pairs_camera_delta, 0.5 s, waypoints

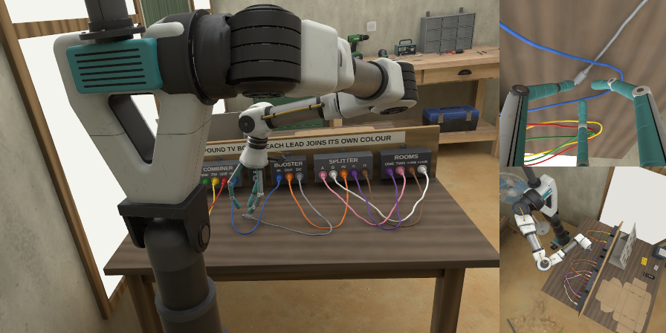R -11 124 1144, -15 91 39, -47 28 -84, 32, tips 0 -23 200, 19 11 200, -19 11 200. Base. Camera 616, -11 -91 -40

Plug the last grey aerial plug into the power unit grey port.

position x=+12 y=+36 z=+14 rotation rx=-0.2 ry=-0.2 rz=-0.1 grip=-10 thumb thumb_x=+0 thumb_y=+6 thumb_z=+0 index index_x=-5 index_y=-3 index_z=+0 middle middle_x=+5 middle_y=-2 middle_z=+0 | base forward=+0 left=+0 turn_left=+0.0
